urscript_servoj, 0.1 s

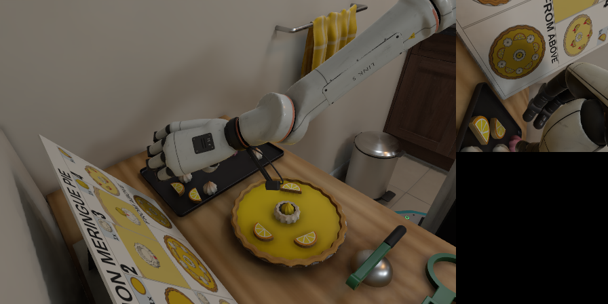R joints 35 51 73 81 -25 -105, 710 -589 928, -10 -70 -70, 92 -34 21, 31, tips 21 40 176, 30 93 178, 6 93 178, -18 94 173, -39 96 155. Torso joints 517. Camera 991 -122 1370, -56 -57 -60, -68 73 -6
servoj([0.6057, 0.8900, 1.2782, 1.4055, -0.4430, -1.8296])
rq_move(197)
set_thumb([0.021, 0.040, 0.176])
set_index([0.030, 0.093, 0.178])
set_middle([0.006, 0.093, 0.178])
set_ring([-0.018, 0.094, 0.173])
set_little([-0.039, 0.096, 0.155])
set_torso([0.517])

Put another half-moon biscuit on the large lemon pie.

servoj([0.6055, 0.8966, 1.2768, 1.3895, -0.4444, -1.8124])
rq_move(196)
set_thumb([0.021, 0.041, 0.177])
